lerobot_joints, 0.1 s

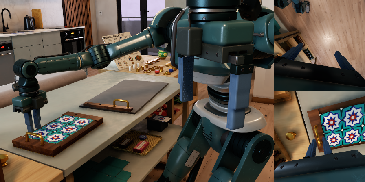R joints 70 16 -62 49 61 -93 -105, 613 -172 87, 1 0 -100, -73 -68 0, 22. L joints 2 109 12 100 111 -100 13, 358 472 339, 0 0 -100, 0 100 0, 110. Torso joints 391. Base. Camera 589 792 479, -34 -89 -29, -93 36 -3
{"right_j1.pos": 69.8, "right_j2.pos": 15.7, "right_j3.pos": -62.3, "right_j4.pos": 49.0, "right_j5.pos": 60.9, "right_j6.pos": -92.6, "right_j7.pos": -105.2, "right_grip.pos": 20, "left_j1.pos": 1.6, "left_j2.pos": 108.6, "left_j3.pos": 12.1, "left_j4.pos": 99.8, "left_j5.pos": 111.0, "left_j6.pos": -99.7, "left_j7.pos": 13.3, "left_grip.pos": 100, "t1.pos": 390.6, "forward.pos": 0.0, "left.pos": 0.0, "turn_left.pos": 0.0}

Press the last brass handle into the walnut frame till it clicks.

{"right_j1.pos": 68.4, "right_j2.pos": 23.3, "right_j3.pos": -62.8, "right_j4.pos": 62.6, "right_j5.pos": 63.7, "right_j6.pos": -96.0, "right_j7.pos": -100.0, "right_grip.pos": 27, "left_j1.pos": 1.7, "left_j2.pos": 108.7, "left_j3.pos": 12.2, "left_j4.pos": 99.8, "left_j5.pos": 111.1, "left_j6.pos": -99.8, "left_j7.pos": 13.3, "left_grip.pos": 100, "t1.pos": 390.0, "forward.pos": -0.1, "left.pos": -0.1, "turn_left.pos": 0.0}
